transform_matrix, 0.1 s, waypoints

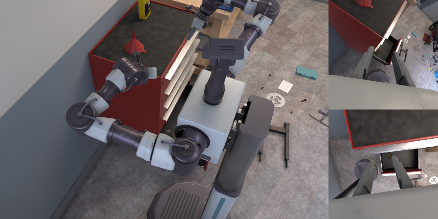R 320 -557 1135, 36 8 -93, 12 -99 -4, 44. L 384 -199 1152, 9 -75 -66, -94 -28 19, 48. Camera -25 687 2093, 22 -59 -78, -92 -39 4
right matrix: 0.924 0.120 0.362 0.320 0.097 -0.992 0.082 -0.557 0.369 -0.041 -0.928 1.135; gripper: 0.044
left matrix: 0.323 -0.942 0.087 0.384 -0.607 -0.277 -0.745 -0.199 0.726 0.188 -0.661 1.152; gripper: 0.048

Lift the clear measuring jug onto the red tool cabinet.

right matrix: 0.926 0.017 0.378 0.325 0.027 -0.999 -0.020 -0.570 0.377 0.029 -0.926 1.103
left matrix: 0.302 -0.951 0.062 0.352 -0.600 -0.240 -0.763 -0.272 0.740 0.193 -0.644 1.125
